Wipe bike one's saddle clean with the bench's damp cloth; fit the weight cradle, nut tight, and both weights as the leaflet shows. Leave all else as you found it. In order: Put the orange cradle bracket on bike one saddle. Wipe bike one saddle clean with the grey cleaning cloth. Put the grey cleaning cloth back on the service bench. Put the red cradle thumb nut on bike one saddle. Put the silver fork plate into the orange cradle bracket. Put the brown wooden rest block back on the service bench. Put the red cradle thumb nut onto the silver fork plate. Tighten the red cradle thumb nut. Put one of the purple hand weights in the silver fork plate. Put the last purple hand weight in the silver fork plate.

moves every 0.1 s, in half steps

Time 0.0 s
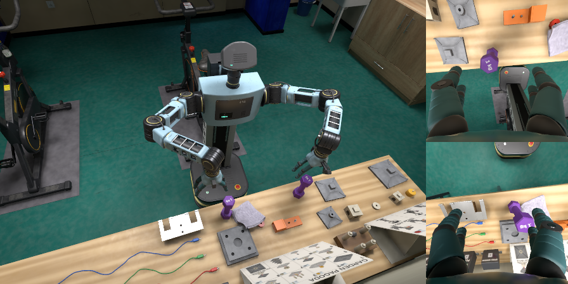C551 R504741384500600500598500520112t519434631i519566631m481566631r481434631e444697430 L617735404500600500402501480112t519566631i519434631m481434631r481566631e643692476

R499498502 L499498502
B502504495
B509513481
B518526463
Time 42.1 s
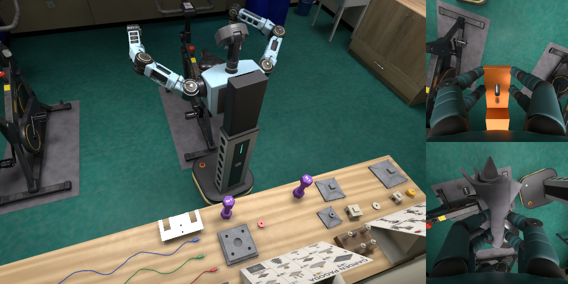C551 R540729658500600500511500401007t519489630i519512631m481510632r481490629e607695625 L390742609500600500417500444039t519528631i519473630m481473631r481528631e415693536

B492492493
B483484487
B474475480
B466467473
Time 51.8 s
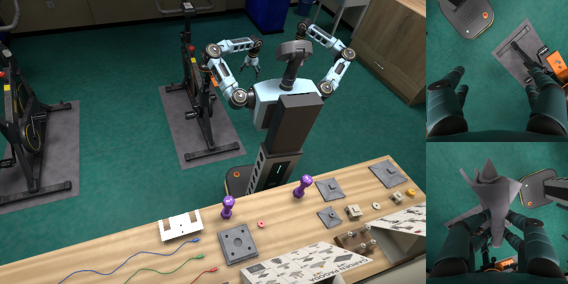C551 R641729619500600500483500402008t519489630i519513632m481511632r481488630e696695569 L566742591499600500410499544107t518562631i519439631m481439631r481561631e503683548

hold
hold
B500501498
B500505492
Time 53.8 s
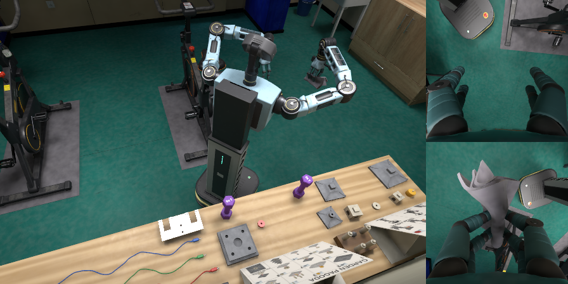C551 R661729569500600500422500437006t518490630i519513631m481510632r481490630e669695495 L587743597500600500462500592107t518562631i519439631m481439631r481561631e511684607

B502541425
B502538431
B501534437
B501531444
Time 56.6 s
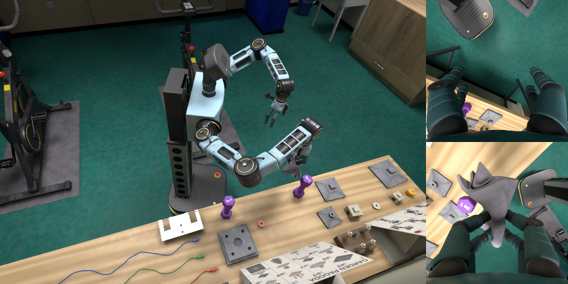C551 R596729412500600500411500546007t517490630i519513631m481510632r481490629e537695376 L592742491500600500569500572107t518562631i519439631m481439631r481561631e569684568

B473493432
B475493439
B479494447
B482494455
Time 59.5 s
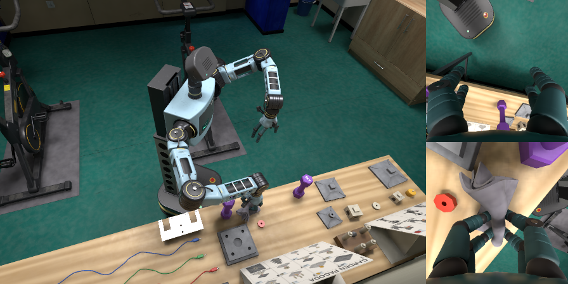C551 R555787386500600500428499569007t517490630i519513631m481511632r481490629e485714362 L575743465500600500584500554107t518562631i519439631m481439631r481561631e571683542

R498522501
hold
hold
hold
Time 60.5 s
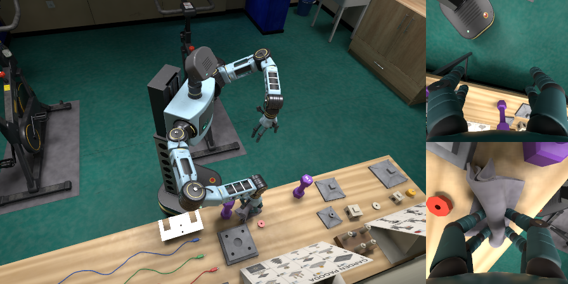C551 R555790386500600500428500569039t518471632i519526632m481526632r481474631e485715362 L575743465500600500584500554107t518562631i519439631m481439631r481561631e571683542

Rt501473499i500531499m500531498r500465499
Rt500489499i500514499m500514499r500485499
Rt500498499m500504499r500496499
R499494502r500502500 L502500494500496500500
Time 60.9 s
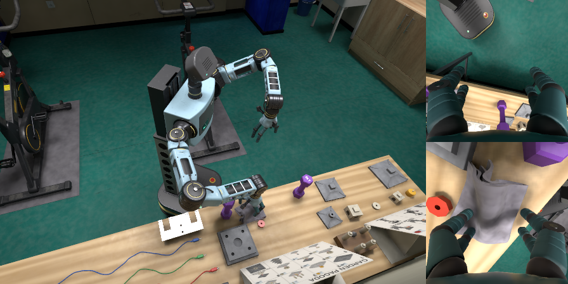C551 R555790386500600500428500570077t519454631i519546631m481546631r481452631e485715362 L575742465500600500584500554107t518562631i519439631m481439631r481561631e571683542

R499468502i500499500m500499500 L515500457500478500500
R499438502 L530500413500454500500
R500402500 L541498377500436500500
R498378499 L542498368500432500500
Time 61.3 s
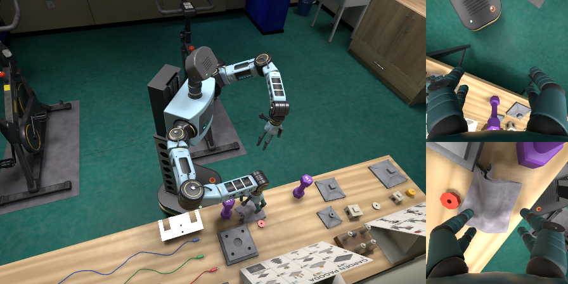C551 R555780386500600500428500570075t519454631i519546631m481546631r481454631e484713361 L580742452499600501569500572107t518562631i519439631m481439631r481561631e571684531

R498364501e493452502 L530498400499450498500
R499358502e499452504
R507356490499504502500 L505500483497488497500
R517364472499512502500
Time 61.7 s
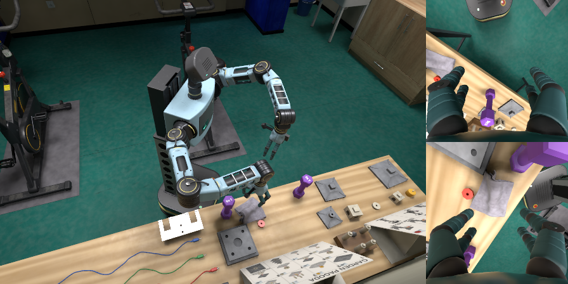C551 R556758385501600500429500570075t519454631i519546631m481546631r481454631e482706361 L583742442500600501556499583107t518562631i519439631m481439631r481561631e568685518

R535402431499530502500 L499500502
R551452400500550500500
R552530399500566500500
R539598420498574499500
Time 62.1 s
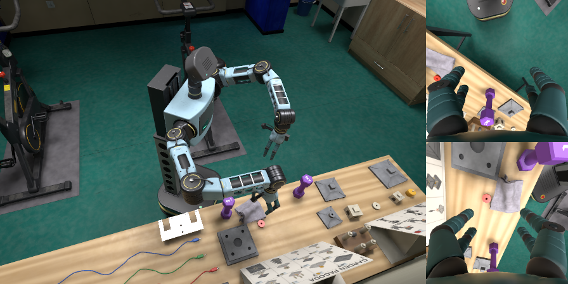C551 R563752370500600501450499587075t519454631i519546631m481546631r481454631e486703363 L583743442500600500555500583107t518562631i519439631m481439631r481561631e568685517

R524646449498572499500
R514664469496568499500e518548501
R508652481496556499500
R503624489496546499500
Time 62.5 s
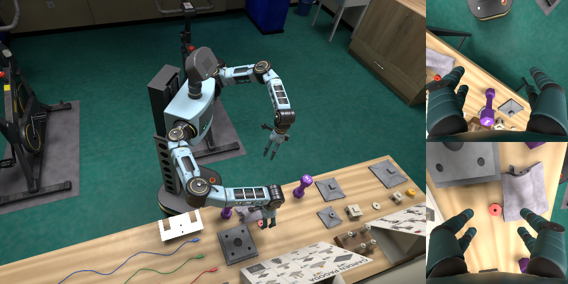C551 R566777365499600500484500599075t519454631i519546631m481546631r481454631e490710363 L583742442501600500555500583107t518562631i519439631m481439631r481561631e568685518

R502580494
R501542498499516498500
hold
hold
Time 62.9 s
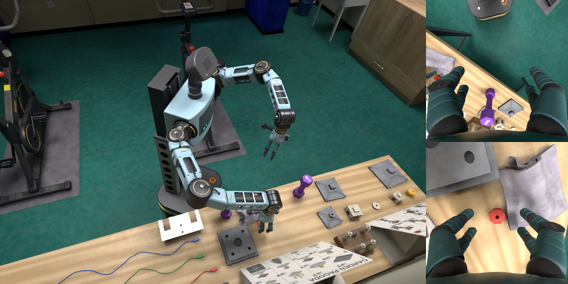C551 R567784364500600500493500600075t519454631i519546631m481546631r481454631e491714364 L583742442500600500555500583107t518562631i519439631m481439631r481561631e568685518

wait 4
R501498504 L501500504
hold
hold
R499498504
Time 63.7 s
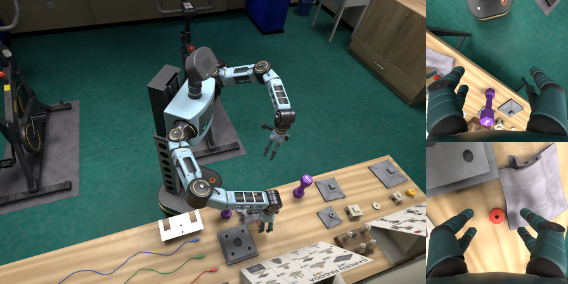C551 R567785364500600500493500600075t519454631i519546631m481546631r481454631e491714364 L583743442500600500555500583107t518562631i519439631m481439631r481561631e568685518

L499498504
hold
hold
R499498502500476500500t500513500i500488500m500488500r500513500
R499498502500450500500
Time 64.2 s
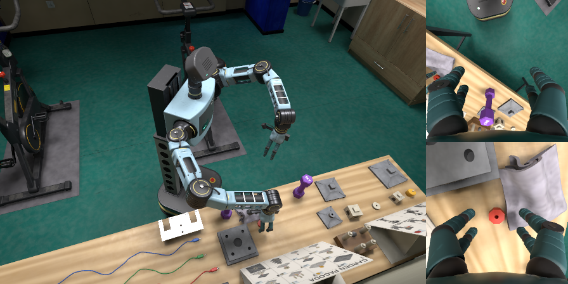C551 R567785364500600500488500599065t519460631i519541631m481541631r481459631e491714364 L583743442500600500555500583107t518562631i519439631m481439631r481561631e568685518

R499498502500422500500t500512500i500488500m500488500r500513500
R499498502500402500500t500511500i500488500m500488500r500512500
R499498502500392500500t500505500i500495500m500495500r500505500
R502498501500386500500t500505500i500495500m500495500r500505500
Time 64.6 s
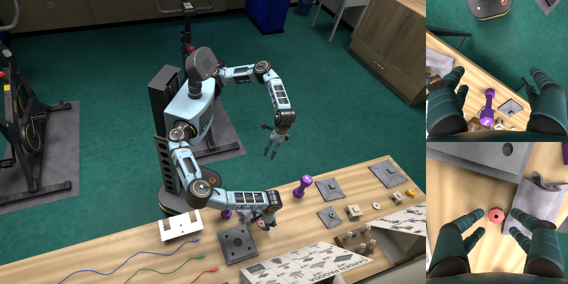C551 R567785364500600500439500579042t519472631i519530631m481530631r481470631e491714364 L583743442500600500555500583107t518562631i519439631m481439631r481561631e568685518

R502498501500386500500i500496500m500496500r500503500
R502498501500384500500t500510498i500485497m500485497r500515497e506498502
R499498502500384500500t500504499i500493499m500494499r500506499
R499498502498386499500t500511497i500483495m500484495r500517495
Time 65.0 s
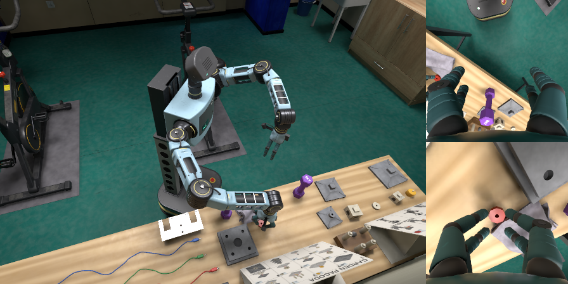C551 R567784364500600500404500527026t519478630i519521630m481521630r481479630e492714364 L583742442500600500555500583107t518562631i519439631m481439631r481561631e569685518

R499498502498400499500t500496501i500505501m500505501r500495501
R499498502501420498500r500494502
R499498502500450500500
R499498502500474500500
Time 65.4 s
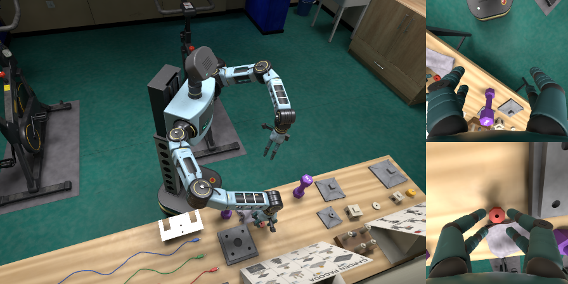C551 R567785364500600500401500485034t519475631i519524631m481525631r481476631e492715364 L583743442500600500555500583107t518562631i519439631m481439631r481561631e569685518

hold
hold
hold
hold
R499516502
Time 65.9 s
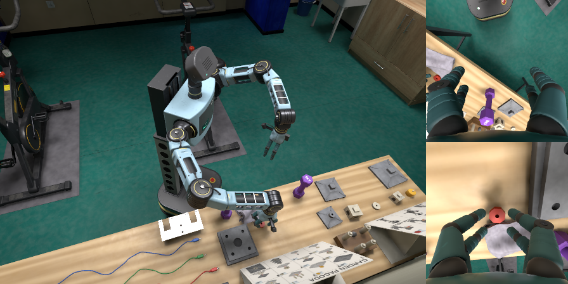C551 R568785364500600500402500482035t519474631i519526631m481526631r481475631e492715364 L583743442500600500555500583107t518562631i519439631m481439631r481561631e569685518

R499532502500498500500
R499542502
R499538502
R498526501
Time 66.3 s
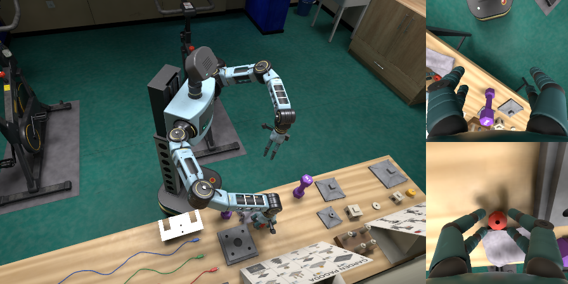C551 R568791364500600500402500481035t519474631i519526631m481526631r481475631e493717365 L583743442500600500555500583107t518562631i519439631m481439631r481561631e569685518

hold
hold
hold
hold
Rt500511500i500488500m500489500r500512500
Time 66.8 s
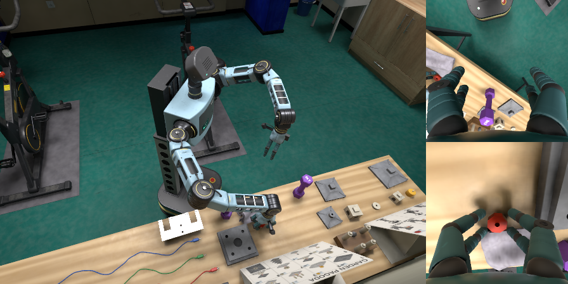C551 R568792364500600500402500481035t519475631i519526631m481526631r481475631e493718365 L583743442500600500555500583107t518562631i519439631m481439631r481561631e569685518

hold
Rt500508500i500492500m500492500r500508500
Rt500506498i500490497m500490497r500511496
Rt500502500i500498500m500497500r500503500
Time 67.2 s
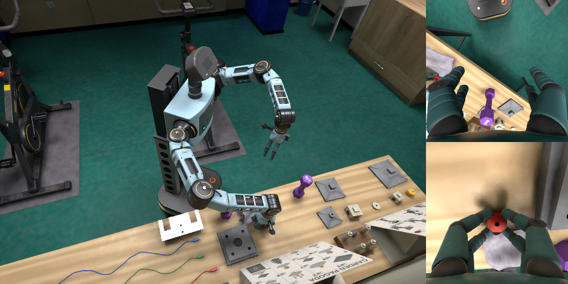C551 R568792364500600500402500481015t519485631i519515631m481516631r481484631e493718365 L583743442500600500555500583107t518562631i519439631m481439631r481561631e569685518

Rt500506498i500489496m500490497r500512496
Rt500512495i500481491m500481492r500520491
Rt500516493i500475488m500476488r500526487
R499482502t500511496i500482492m500482492r500520491
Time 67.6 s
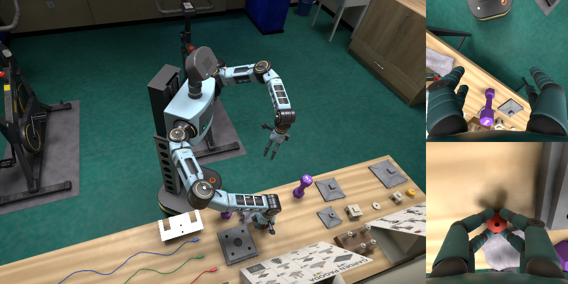C551 R568792364500600500402500481006t519489629i519512630m481511629r481488630e493718365 L583743442500600500555500583107t518562631i519439631m481439631r481561631e569685518

R499456502t500508497i500485494m500486494r500516493
R499424502500504500500t500506498i500486495m500489496r500515494
R500400500500510500500t499504499i500488496m500492497r500513495
R502396501500532500500t499503499i500489496m500493497r500512495e494460500
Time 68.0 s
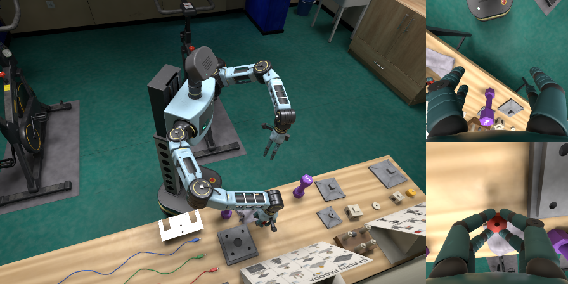C551 R568783364500600500401500483006t519490629i519512631m481510629r481487631e492714364 L583743442500600500555500583107t518562631i519439631m481439631r481561631e569685518

R502412499500566500500i500490496m500494498r500511496
R502432499500596500500t500502500i500492497m500496499r500509497
R501444496500612500500t500501500i500494498m500497499r500508498
R501448496500620500500t500501500i500495498m500498499r500506498
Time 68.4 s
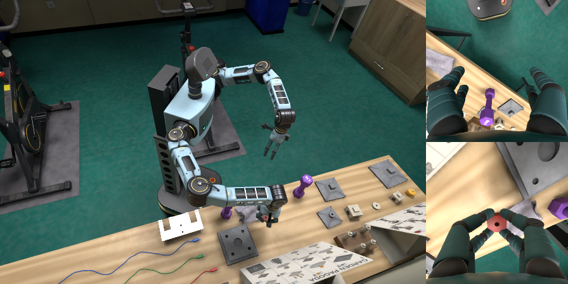C551 R568769363501600500406501534008t519488630i519513631m481511630r481487631e491710364 L583743442500600500555500583107t518562631i519439631m481439631r481561631e568685518

R501448496500622500500t499500500i500497499m500499499r500505498
R503450497499622502500i500498499m500500499r500503499
R503450497499622502500t499500500i500499500m500499500r500502499e512478508
R503450497499622502500t499500500m500499500e514476508
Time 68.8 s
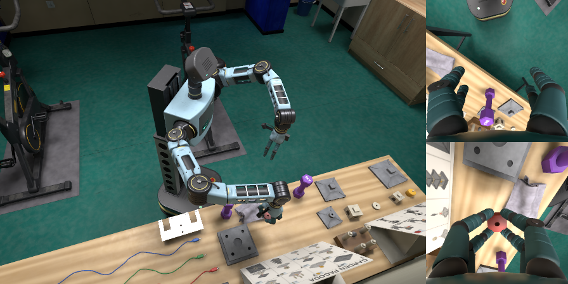C551 R569761362500600500449500586010t519487631i519513631m481514630r481487631e492707364 L583742442500600500555500583107t518562631i519439631m481439631r481561631e568685518

R503450497500622500500e510476507
R503448497500622500500
R503448497500622500500
R501448496500622500500
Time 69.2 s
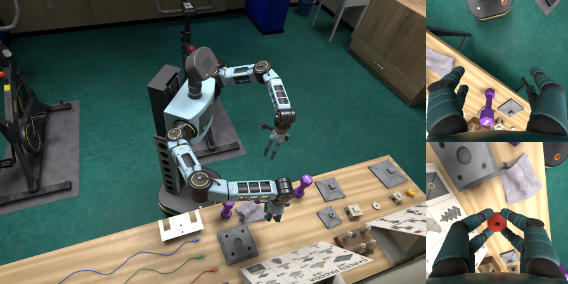C551 R569753361500600500514500599011t519487631i519514631m481514631r481487631e493703365 L583743442500600500555500583107t518562631i519439631m481439631r481561631e568685518

R503448497500622500500
R501448496500622500500
R503450497500622500500
R501454496500614500500
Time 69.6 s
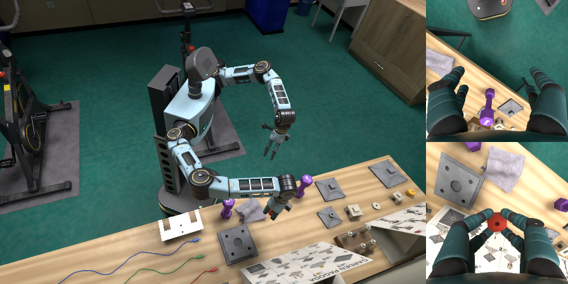C551 R570745360500600500573500568011t519487631i519514631m481514631r481487631e494700366 L583743442500600500555500583107t518562631i519439631m481439631r481561631e568685518

R502460499500598500500
R500470500500570500500
R499482502500540500500
hold
